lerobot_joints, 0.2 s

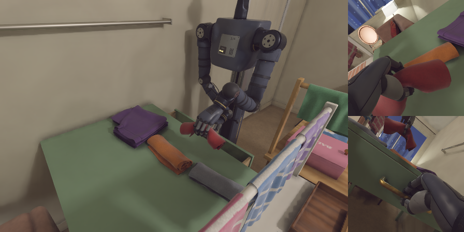R joints -3 -1 -89 55 -88 -82 126, 258 82 706, 69 8 -72, 72 1 69, 0, tips 16 40 123, 21 52 125, 4 49 124, -12 51 121, -28 56 110. L joints 13 3 4 111 11 -83 2, 547 216 947, 7 -14 -99, -100 0 -7, 25, tips 16 -28 125, 21 -68 126, 4 -67 126, -13 -62 121, -28 -64 110. Torso joints 789. Base. Camera 1091 647 1441, -56 -64 -53, -76 65 3
{"right_j1.pos": -3.0, "right_j2.pos": -1.2, "right_j3.pos": -88.8, "right_j4.pos": 55.3, "right_j5.pos": -88.1, "right_j6.pos": -82.2, "right_j7.pos": 125.7, "right_grip.pos": 0, "right_thumb_x.pos": 15.9, "right_thumb_y.pos": 40.0, "right_thumb_z.pos": 122.7, "right_index_x.pos": 21.4, "right_index_y.pos": 51.6, "right_index_z.pos": 124.8, "right_middle_x.pos": 4.0, "right_middle_y.pos": 49.4, "right_middle_z.pos": 123.8, "right_ring_x.pos": -12.5, "right_ring_y.pos": 50.7, "right_ring_z.pos": 121.2, "right_little_x.pos": -27.8, "right_little_y.pos": 56.2, "right_little_z.pos": 109.6, "left_j1.pos": 12.8, "left_j2.pos": 3.1, "left_j3.pos": 3.7, "left_j4.pos": 111.4, "left_j5.pos": 11.2, "left_j6.pos": -83.4, "left_j7.pos": 1.7, "left_grip.pos": 26, "left_thumb_x.pos": 16.2, "left_thumb_y.pos": -27.7, "left_thumb_z.pos": 124.9, "left_index_x.pos": 20.7, "left_index_y.pos": -67.8, "left_index_z.pos": 125.6, "left_middle_x.pos": 3.9, "left_middle_y.pos": -67.5, "left_middle_z.pos": 125.7, "left_ring_x.pos": -12.7, "left_ring_y.pos": -62.3, "left_ring_z.pos": 121.4, "left_little_x.pos": -27.8, "left_little_y.pos": -63.9, "left_little_z.pos": 109.5, "t1.pos": 789.1, "forward.pos": 0.0, "left.pos": 0.0, "turn_left.pos": 0.0}

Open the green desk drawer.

{"right_j1.pos": -3.5, "right_j2.pos": -1.3, "right_j3.pos": -88.9, "right_j4.pos": 55.3, "right_j5.pos": -88.4, "right_j6.pos": -83.0, "right_j7.pos": 126.3, "right_grip.pos": 0, "right_thumb_x.pos": 19.8, "right_thumb_y.pos": 70.4, "right_thumb_z.pos": 106.9, "right_index_x.pos": 19.0, "right_index_y.pos": 33.5, "right_index_z.pos": 115.2, "right_middle_x.pos": 4.2, "right_middle_y.pos": 47.3, "right_middle_z.pos": 122.6, "right_ring_x.pos": -11.9, "right_ring_y.pos": 47.0, "right_ring_z.pos": 119.5, "right_little_x.pos": -25.9, "right_little_y.pos": 49.9, "right_little_z.pos": 107.6, "left_j1.pos": 12.3, "left_j2.pos": 3.1, "left_j3.pos": 3.8, "left_j4.pos": 112.5, "left_j5.pos": 11.3, "left_j6.pos": -83.7, "left_j7.pos": 1.7, "left_grip.pos": 22, "left_thumb_x.pos": 15.5, "left_thumb_y.pos": -31.1, "left_thumb_z.pos": 123.6, "left_index_x.pos": 20.8, "left_index_y.pos": -66.3, "left_index_z.pos": 125.3, "left_middle_x.pos": 4.0, "left_middle_y.pos": -66.7, "left_middle_z.pos": 125.0, "left_ring_x.pos": -12.7, "left_ring_y.pos": -61.5, "left_ring_z.pos": 121.2, "left_little_x.pos": -27.8, "left_little_y.pos": -63.8, "left_little_z.pos": 109.5, "t1.pos": 789.2, "forward.pos": -6.2, "left.pos": 0.0, "turn_left.pos": 0.0}
